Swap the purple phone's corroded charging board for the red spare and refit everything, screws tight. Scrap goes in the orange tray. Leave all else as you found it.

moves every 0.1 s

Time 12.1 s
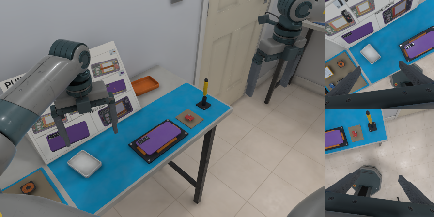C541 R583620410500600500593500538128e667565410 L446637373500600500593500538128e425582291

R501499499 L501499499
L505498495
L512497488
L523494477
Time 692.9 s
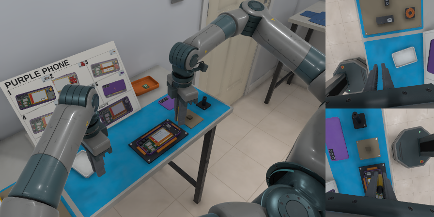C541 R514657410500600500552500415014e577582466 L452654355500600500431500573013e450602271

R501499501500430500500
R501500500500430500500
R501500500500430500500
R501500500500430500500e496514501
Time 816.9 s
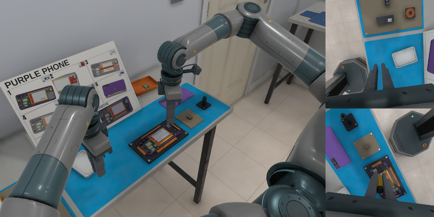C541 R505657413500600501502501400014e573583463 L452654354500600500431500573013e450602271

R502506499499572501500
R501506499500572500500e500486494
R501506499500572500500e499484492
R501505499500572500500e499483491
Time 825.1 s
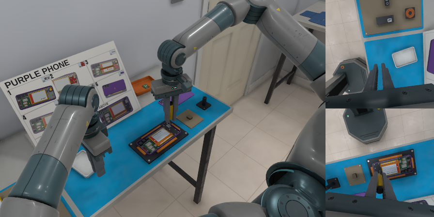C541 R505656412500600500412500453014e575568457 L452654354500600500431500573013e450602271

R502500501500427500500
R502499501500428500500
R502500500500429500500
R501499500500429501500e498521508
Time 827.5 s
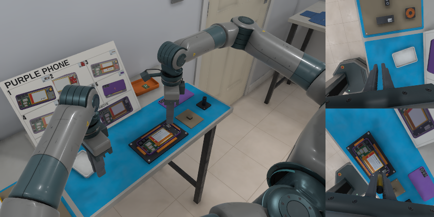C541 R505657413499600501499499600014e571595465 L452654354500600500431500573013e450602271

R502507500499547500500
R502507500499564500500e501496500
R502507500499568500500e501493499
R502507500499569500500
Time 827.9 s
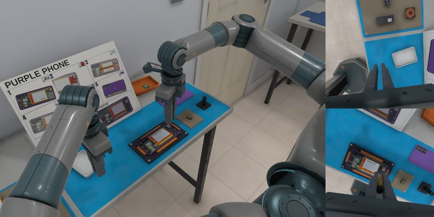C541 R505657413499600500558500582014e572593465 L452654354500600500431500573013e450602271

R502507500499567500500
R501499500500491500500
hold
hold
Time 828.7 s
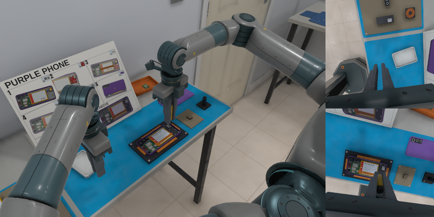C541 R505657413499600500567500574014e572593465 L452654354500600500431500573013e450602271

R501507500500523500500 L501500500
R501507501499545500500e500496499
R501507501499563500500
R502507500499570500500
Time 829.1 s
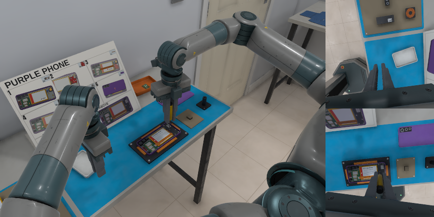C541 R505657413500600500592500540014e572590465 L452654354500600500431500573013e450602271

R502507500500572500500
R502507500500573500500
R502507500500573500500
R502507500500571500500e501491498
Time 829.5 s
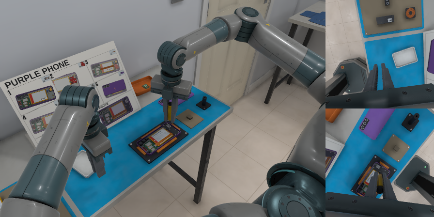C541 R505657413500600500590500456014e573587464 L452655354500600500431500573013e450602271

R502507500500551500500e500493498
R501507500500528500500e500497499
hold
hold
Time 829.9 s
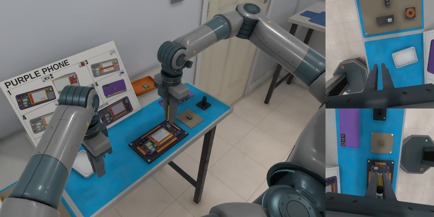C541 R505657413500600500562500421014e573583463 L452655354500600500431500573013e450602271

hold
hold
R501507500500503500500
R502507500500520500500
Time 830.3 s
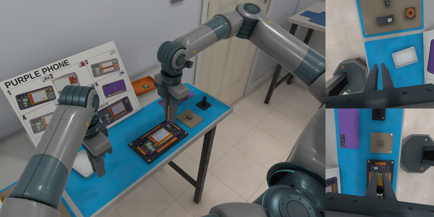C541 R505657413500600500560500420014e573583463 L452654354500600500431500573013e450602271

R502507500500538500500
R502507500500552501500
R502507500500555501500
R502507500500545500500
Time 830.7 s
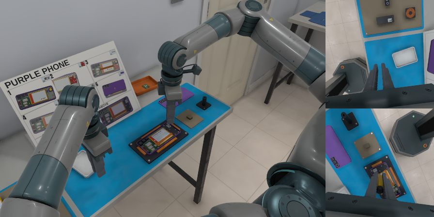C541 R505657413499600501506501400014e574581463 L452654354500600500431500573013e450602271

R501507500499533500500e499495497
R501507500499524500500
R501507500500521500500
R501499500501494500500
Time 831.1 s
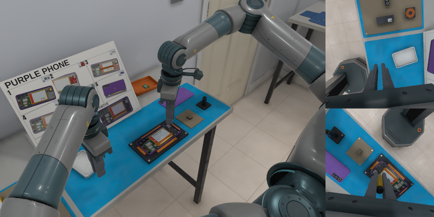C541 R505657413499600500477500403014e574578462 L452654354500600500431500573013e450602271

hold
R501499500500487500500
hold
hold
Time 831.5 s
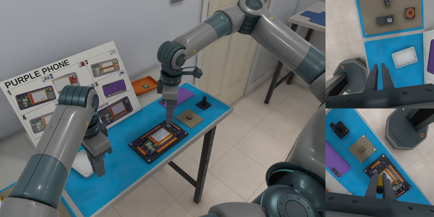C541 R505657413500600500491500400014e574578462 L452655354500600500431500573013e450602271

R502499500500499500500
R501499501499497500500
R501499501499495500500
R501498500499495500500
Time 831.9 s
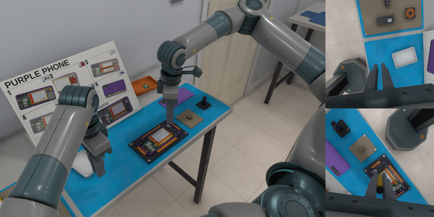C541 R505657413500600500495500400014e574579462 L452654354500600500431500573013e450602271

R502498500500494500500
R502498500500494500500
R502496500
R502494501500495500500
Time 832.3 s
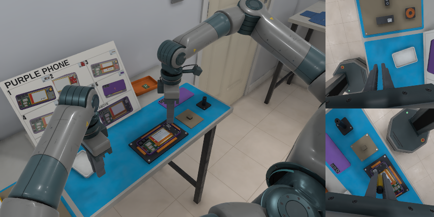C541 R505657413500600500501500400014e574579463 L452655354500600500431500573013e450602271

R505490505500483501500
R510488510500467501500
R519486519500451500500
R527487528500441500500
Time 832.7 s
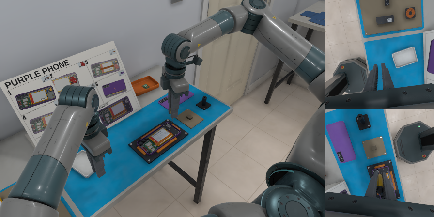C541 R509653417499600500542500409014e578580466 L452655354500600500431500573013e450602271

R534489536500437500500
R538491541500436500500
R542492544501437500500e545514529
R543494546501437500500e549518529
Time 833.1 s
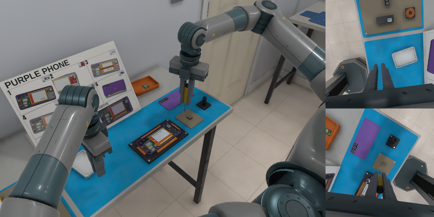C541 R522650431499600499593501464014e592585476 L452655355500600500431500573013e450602271

R543495545501437499500e548523527
R542497544501438499500e546523523
R538498540501439499500e543521519
R535499536501438500500e540518515
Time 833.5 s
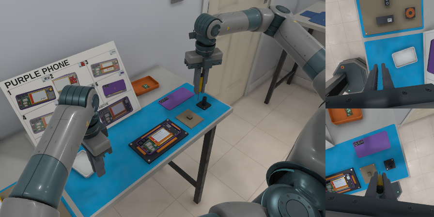C541 R536649446499600499593501537014e610592485 L452655354500600500431500573013e450602271

R529500530501437500500e532517511
R522502522501435499500e523515508
R514502514501446499500e512510504
R507501506500467499500
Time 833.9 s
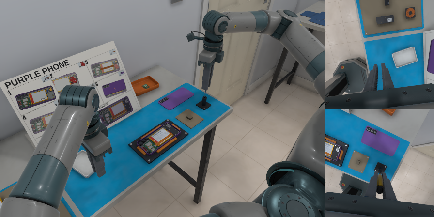C541 R543649454500600500546501589014e619597488 L452655354500600500431500573013e450602271

R503500502
R501500500500497500500
hold
hold
R501500499501500501500
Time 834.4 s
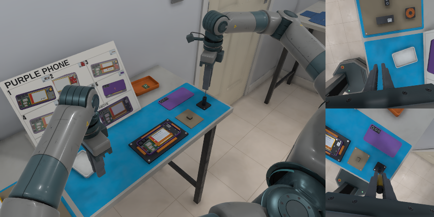C541 R543650454500600499540500591014e620598488 L452655354500600500431500573013e450602271

R501501499501500502500
R501503499501500502500
R501503500
R501503500
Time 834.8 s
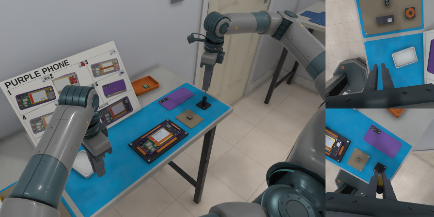C541 R543651454498600501540500591014e620598488 L452654354500600500431500573013e450602271

R501503500
R501503500
R501502500
hold
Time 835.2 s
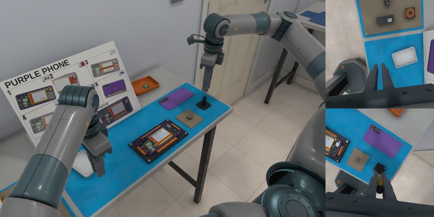C541 R543652454498600501540500591014e621599488 L452655354500600500431500573013e450602271

hold
hold
R502502499
R502506499
R502511500
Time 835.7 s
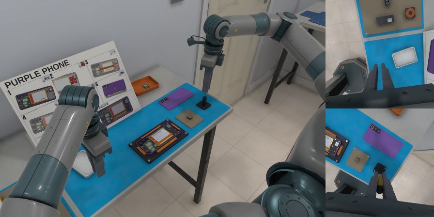C541 R543653454498600501540500592014e621600488 L452655354500600500431500573013e450602271

R501514500
R501515500
R501515499
R501512500
